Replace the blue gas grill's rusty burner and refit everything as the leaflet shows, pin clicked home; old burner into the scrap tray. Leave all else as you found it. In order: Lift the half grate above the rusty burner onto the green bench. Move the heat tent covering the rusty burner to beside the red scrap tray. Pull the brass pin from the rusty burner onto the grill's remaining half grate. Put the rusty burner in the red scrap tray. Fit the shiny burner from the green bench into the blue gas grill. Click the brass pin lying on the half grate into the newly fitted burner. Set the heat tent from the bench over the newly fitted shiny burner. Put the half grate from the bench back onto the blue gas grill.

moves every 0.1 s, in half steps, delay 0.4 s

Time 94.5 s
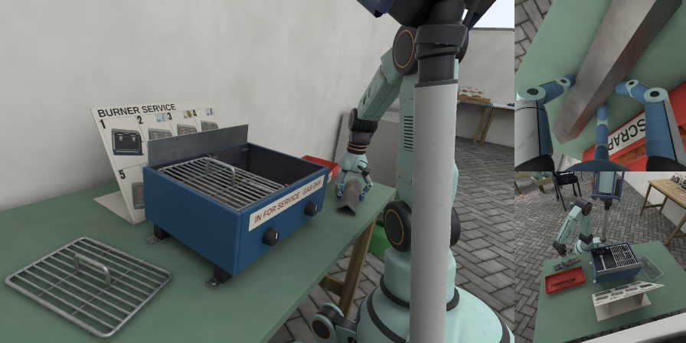C521 R584599473500600500409500542056t500452647i525518645m477518645e580487402

R434430512496472498500m505487497
R428442511496466498500
R428446504494464499500i495488496m505486496
R434450498494464499500
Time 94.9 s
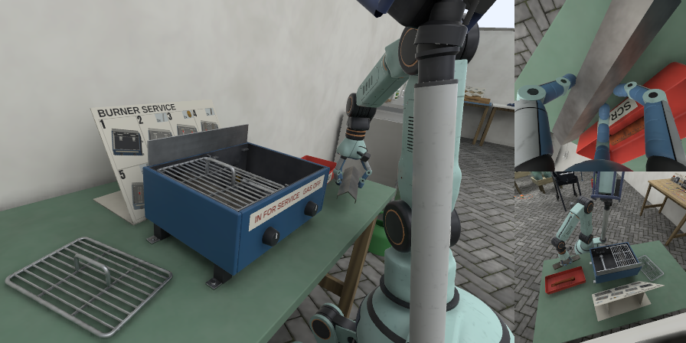C521 R579585474501600500407501537052t500453647i521519644m481519643e581486397

R440454492496464501500
R445458486496464501500
R448460479496462501500i496487497m505485496
R451460472497462502500
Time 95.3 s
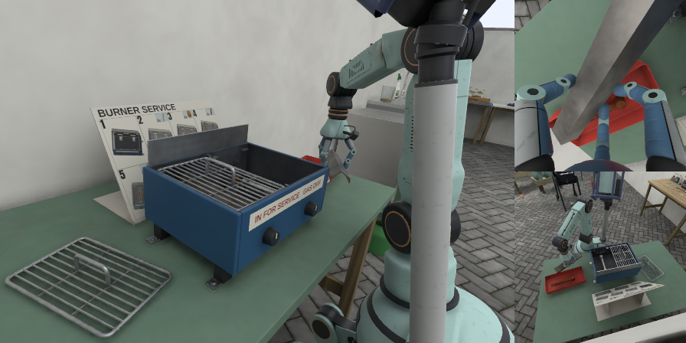C521 R562571475504600496400504508052t500452647i521518644m481519644e583486397

R454460466497464502500
R453462457497464502500i496486497m504484496
R451464451498464504500
R448466443498464504500
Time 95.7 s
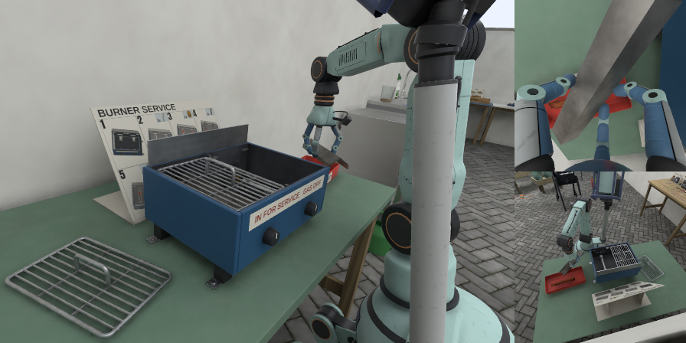C521 R552563471505600495401504483052t500452647i521518644m481518644e584486397

R446468435499464506500
R440472427499466506500t500523495i498486496m504484496
R437476422501468504500
R434482421501470504500
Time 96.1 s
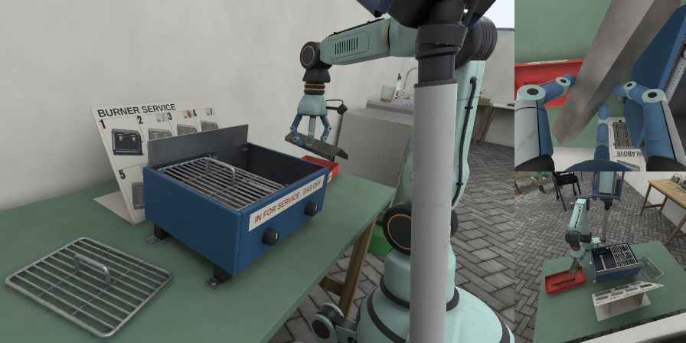C521 R542555461505600495410502457052t500452647i521518644m480518644e588485394

R430488419501474504500
R430494422501478504500i498487497m503484496
R430500426501482504500
R440508441501488504500
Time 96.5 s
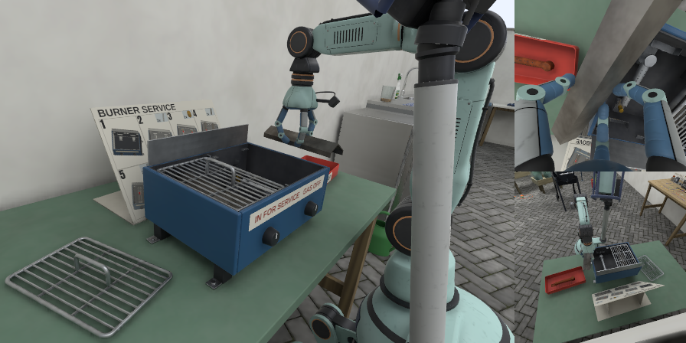C521 R527549442503600497426500433052t500452647i521517644m480517644e596484395

R456512462501492504500
R473512477499494503500i499486497m502484496
R490506492
hold
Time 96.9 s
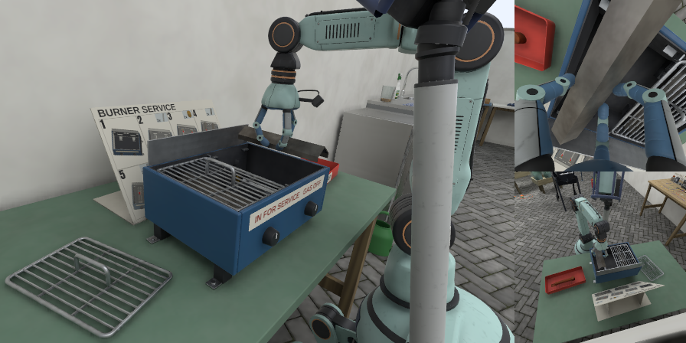C521 R513549427501600500436500423052t500451647i521517644m480517644e595485401

hold
Ri500487498m501484497
hold
R495504503
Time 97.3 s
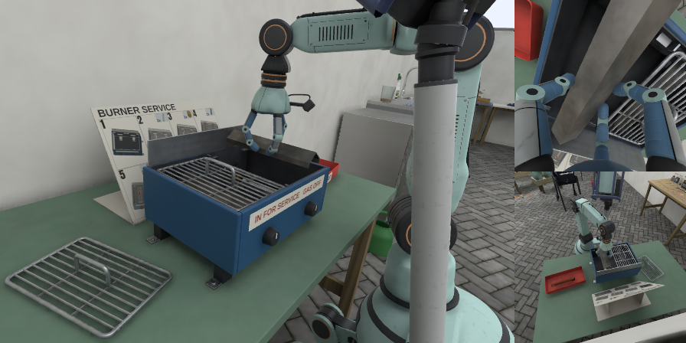C521 R509551424500600500438500421052t500451647i521517644m480517644e593485403

R486514507500502500500
R484524508
R492530505
R498534501
R502540499i501486498m500484497
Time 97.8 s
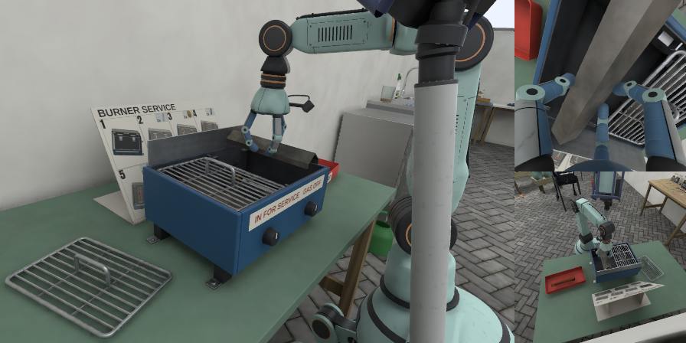C521 R508551425500600499438499422052t500451647i521517644m480517644e592485403

R502540499
R500536500
R500522500
R500508500
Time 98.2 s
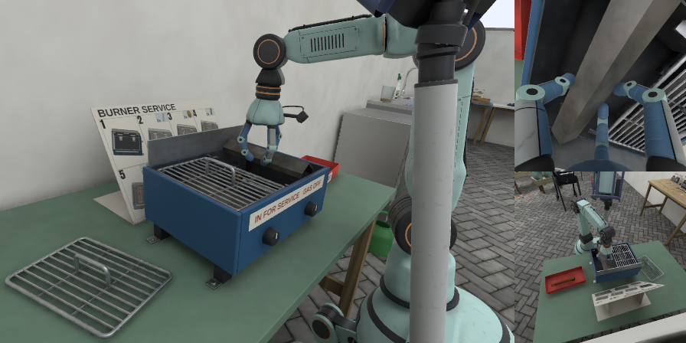C521 R507560425500600499437499422052t500451647i521517644m480517644e589485403

hold
hold
R500498500502502499500
R500500500
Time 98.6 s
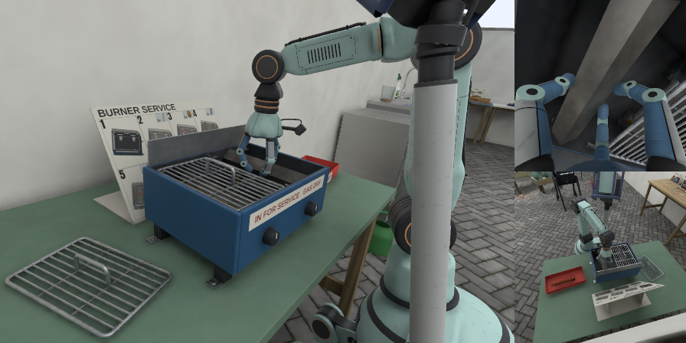C521 R506566425500600499437499422052t500451647i522517644m480517644e588486403

R500504500500500500500
R502506499
R502508499
R500510500
R498510501
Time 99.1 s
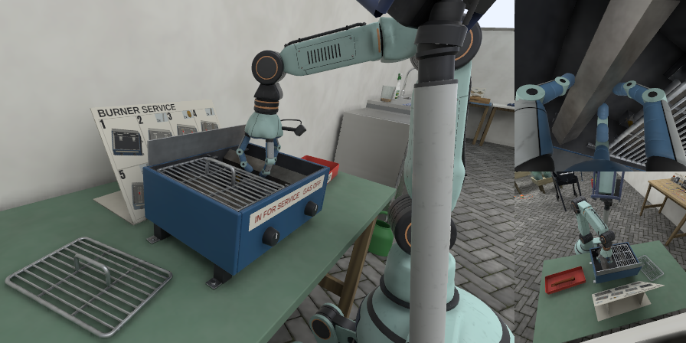C521 R506566425500600500437500423052t500451647i522517644m480517644e588486403

R500510500
R503510501
R501510502
R500510500
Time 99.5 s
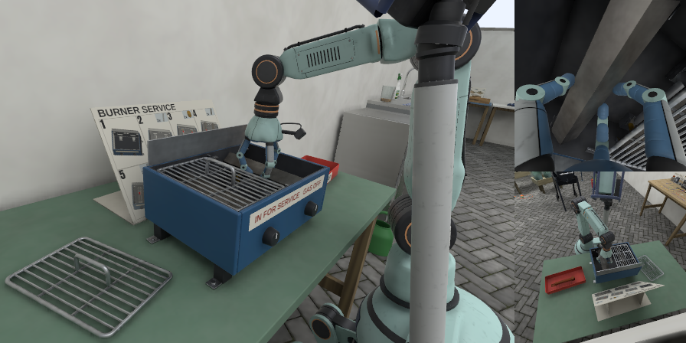C521 R506569425500600500437500423052t500451647i522517644m480517644e588486404

hold
R500498500
hold
hold
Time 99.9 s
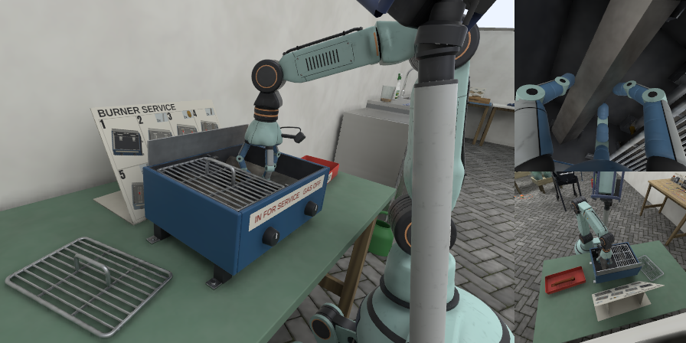C521 R507571426500600500437500423052t500451647i522517644m480517644e587486404

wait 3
R500500500t500517497i500491499m501490498
Rt500505500i500497500m500497500
Rt500499500i501501500m499501500
Rt500497500i503501500m497501500
Rt500495500i507503500m493503500
Rt500484500i527512502m472512502
Rt500487500i528512502m469512502
Rt500495500i519508501m479508501
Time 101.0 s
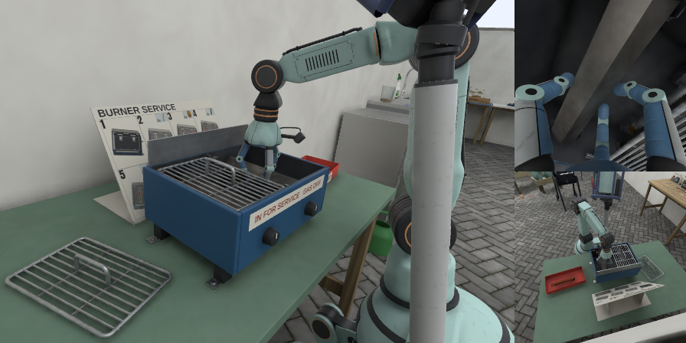C521 R507571425500600500437500423055t500449647i521518644m480518644e587486404

Rt500505500i507502500m493502500
Rt500508500m500499500
hold
Rm500499500
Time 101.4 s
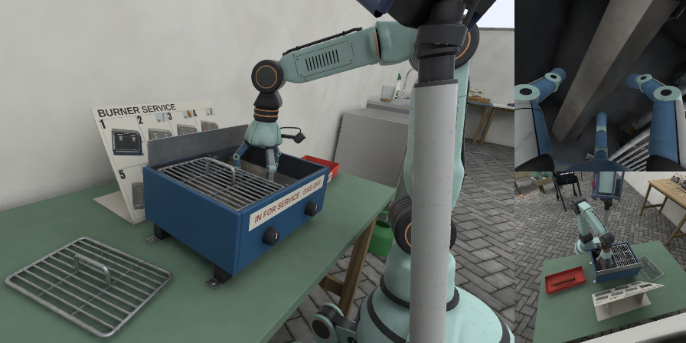C521 R507571426500600500437500423099t500435647i546528647m454528647e587486404

R500496500
R500480500
R499462498t500506500i494496500m506496500
R499440498t500511500i490493500m510494500
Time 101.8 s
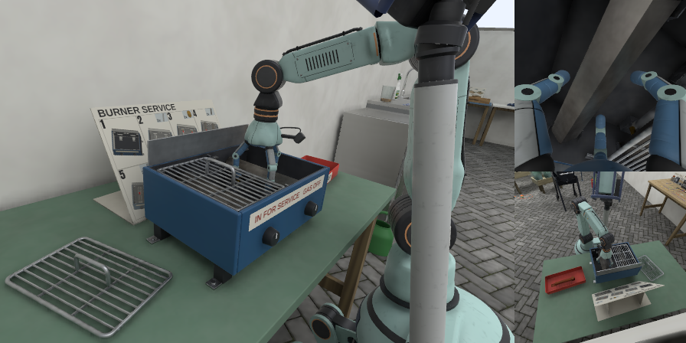C521 R507571426500600500437500423098t500443647i549529647m451529647e587486404

R492424496500504500500i490494500m510494500
R474428479500518500500t500507500i490494500m510494500
R453438461500530500500t500511500i490494500m510494500
R437448448500544500500t500512500i490494500m510494500
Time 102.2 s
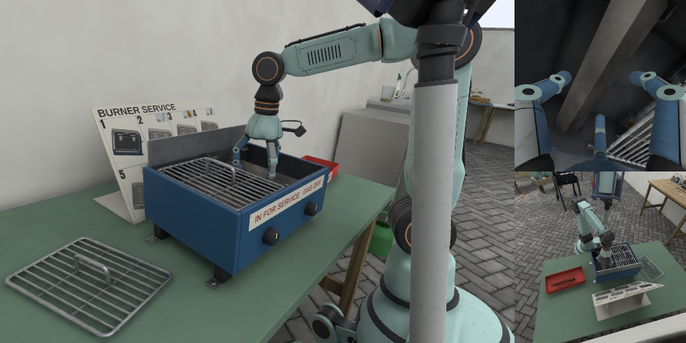C521 R507565425500600500437500423091t500446647i546527647m454527647e588486403

R427458440500554500500t500512500i490494500m511494500
R425466437498560501500t500503500i498499500m502499500
R429476439499564503500t500506498i492496498m508496498
R433484438501566504500t500506500i496498500m504498500
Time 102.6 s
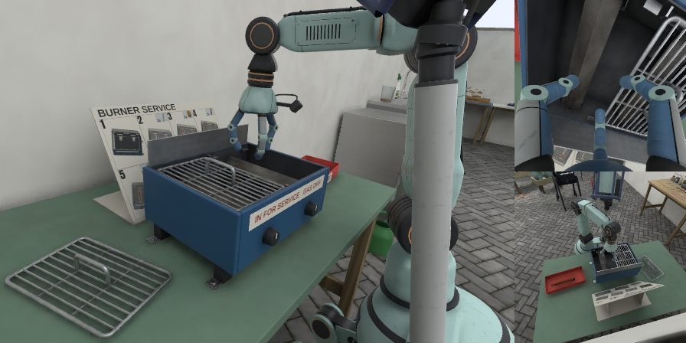C521 R500549420500600500425500434064t500459647i534520647m466520647e586486405

R437492441500564507500t500507499i492495498m508495498
R439496444498564508500t500511497i486492495m514492495
R443500446498564508500t500503499i496498499m504498499
R447506449499566510500t500498501i504503502m496503502
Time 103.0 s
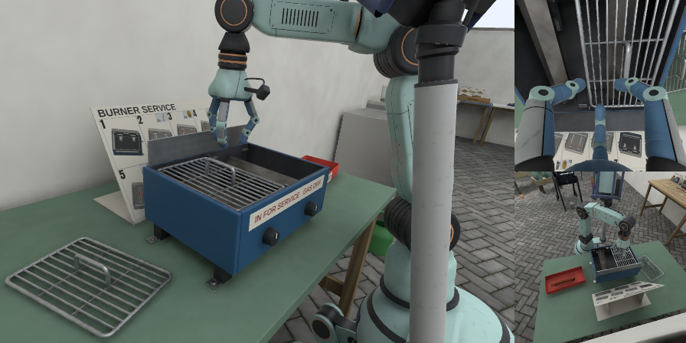C521 R483542405499600501402500480043t500470646i525515646m475514646e569490405

R451510451499566510500
R455514453498562511500i506503502m494503502
R456518455498562511500
R456520455497564514500
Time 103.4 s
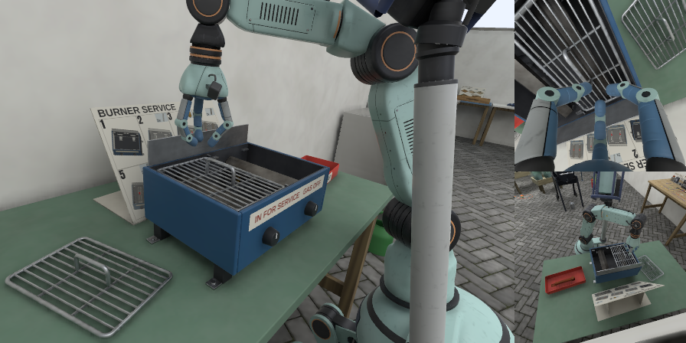C521 R470541393495600502405494530029t500475645i519511644m482511645e558494401

R459524455497564514500
R462528456495562515500
R462532456495562518500
R464534456493562519500
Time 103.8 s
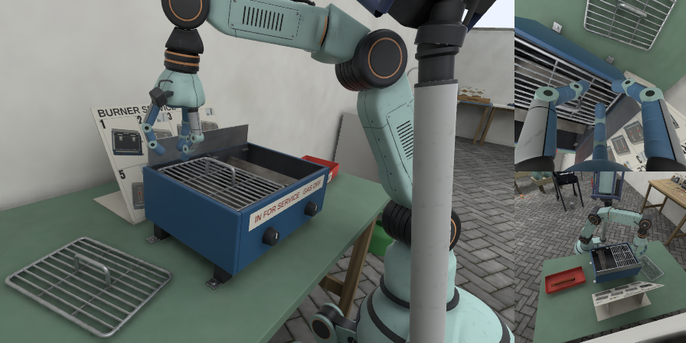C521 R460545383489599505430489571039t500473646i524514646m476514646e551497397

R464538456493562519500
R465544458492560520500
R464550456490558521500
R464556456489558524500
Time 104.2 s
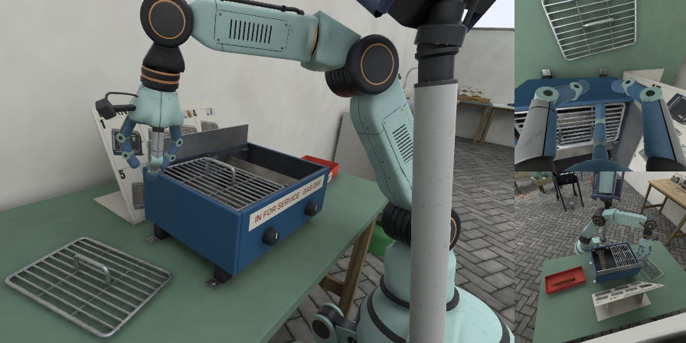C521 R452551374482598508467486593039t500473646i524514646m476514646e547500393

R464564456489558524500
R465572461489552524500
R465574465490544521500
R477562479493528514500
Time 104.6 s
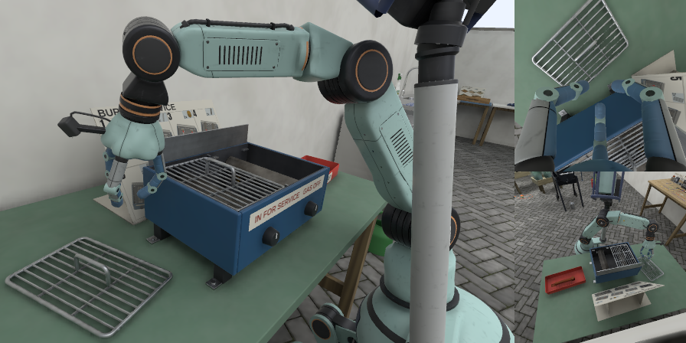C521 R444561365473596512514491599039t500473646i524514646m476514646e542503388

R485548491496514508500
R494524499498504504500
R498508501
hold
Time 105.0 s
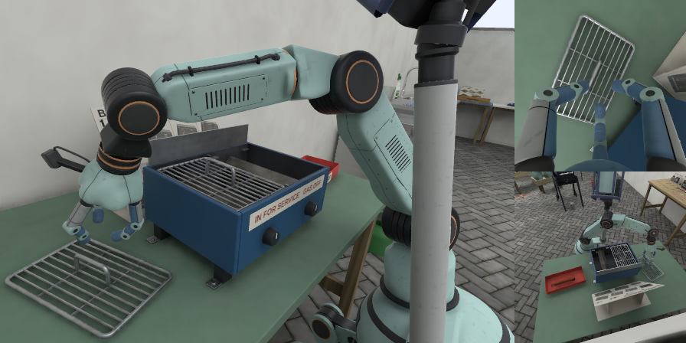C521 R436576357464592517549503587039t500473646i524514646m476514646e537507383

R500500500
hold
hold
R497516502
